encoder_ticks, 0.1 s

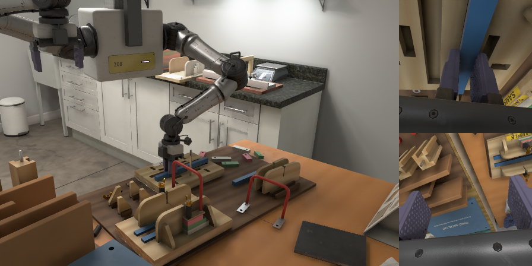R joints 134 64 -119 103 -70 97 -145, 466 -399 519, 0 0 -100, 0 100 0, 94. L joints 75 12 -121 103 57 -58 20, 390 -9 71, 11 -9 -99, 99 8 11, 17. Torso joints 572. Base. Camera 1436 -668 698, -74 56 -36, 60 80 3
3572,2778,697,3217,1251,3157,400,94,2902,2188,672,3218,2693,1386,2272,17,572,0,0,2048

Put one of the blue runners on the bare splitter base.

3572,2778,697,3218,1251,3157,400,94,2897,2196,679,3195,2751,1415,2218,0,572,0,0,2048
